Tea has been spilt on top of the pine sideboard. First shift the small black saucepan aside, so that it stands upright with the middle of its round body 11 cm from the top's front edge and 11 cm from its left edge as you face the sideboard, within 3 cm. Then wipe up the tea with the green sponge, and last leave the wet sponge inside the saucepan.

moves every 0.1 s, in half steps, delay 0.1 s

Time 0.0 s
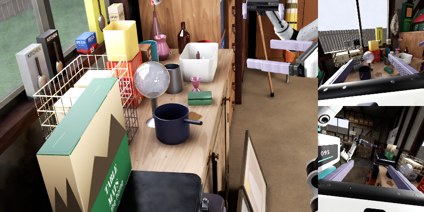C528 R594610618480507402402494520128e651666692 L564602503423507564564493577128e643667466

hold
L498504500498500500500
L492510501494500499494
L483520505487500498500
L475532508481500497494
L467542510473498496500
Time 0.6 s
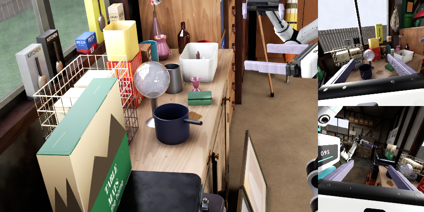C528 R594610618480507402402494520128e651666692 L560607504424513563564500577116e643666465

L461550511466498494494
L457556511464498494500
L455556512464498494494
L457556511464498494500
L457556511464498494494
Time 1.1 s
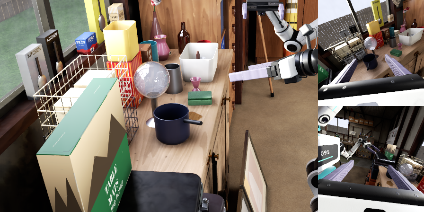C528 R594610618480507402402494520128e651666692 L550620507424535555563520575104e642660461

L457554509465500496500
L457554509465500496494
L457554509464498494500
L457552507464498494494
L459552507465498496500
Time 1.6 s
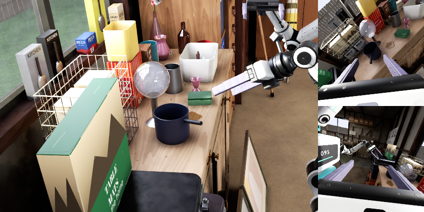C528 R594610618480507402402494520128e651666692 L536637510426557537564543563086e638643453

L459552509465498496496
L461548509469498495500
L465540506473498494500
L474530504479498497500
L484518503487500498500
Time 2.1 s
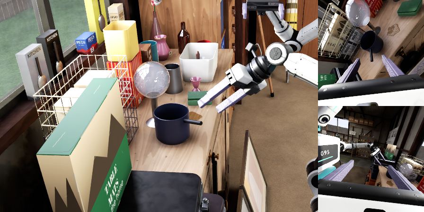C528 R594610618480507402402494520128e651666692 L527648512428567519566556551082e631622451

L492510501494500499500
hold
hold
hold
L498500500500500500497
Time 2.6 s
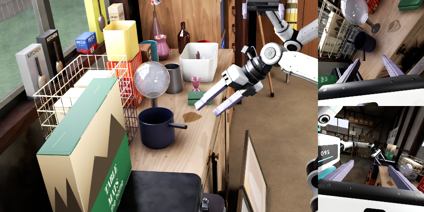C528 R594610618480507402402494520128e651666692 L525650512429568516566558548082e629614451

L492502499498500502500
L483504497497500505500
L471508495495502507500
L460510493493502509493
L456510491492502512500
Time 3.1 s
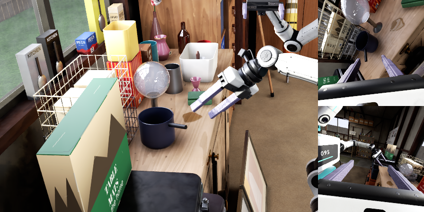C528 R594610618480507402402494520128e651666692 L519652511425565514563563546073e627609453

L458510493492502512500
L469508495495502509500
L479506497497502507500
L489502498
hold
